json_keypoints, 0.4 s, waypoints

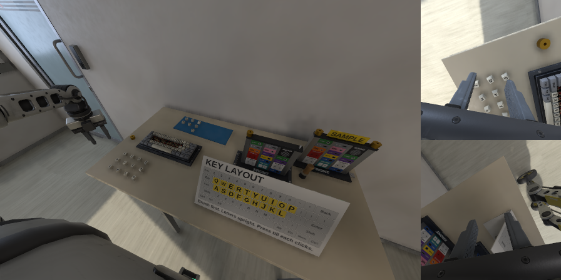R 300 -379 260, 0 0 -100, -94 35 0, 44. L 376 627 121, 0 0 -100, 82 -58 0, 47. Base. Head 19 45. Camera 117 27 554, 67 23 -71, 33 -94 0
{"right": {"points": [299.8, -379.0, 380.5, 329.8, -390.1, 260.5, 270.0, -367.9, 260.5]}, "left": {"points": [376.4, 626.8, 240.7, 403.8, 607.4, 120.7, 349.0, 645.9, 120.7]}, "base": [0.0, 0.0, 0.000], "head": [0.333, 0.786]}

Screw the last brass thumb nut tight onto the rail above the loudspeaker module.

{"right": {"points": [299.7, -380.1, 380.3, 329.6, -390.3, 260.2, 269.7, -368.4, 260.4]}, "left": {"points": [371.2, 644.9, 237.4, 400.9, 629.8, 117.3, 341.9, 661.4, 117.4]}, "base": [-0.4, 0.0, 0.000], "head": [0.328, 0.786]}
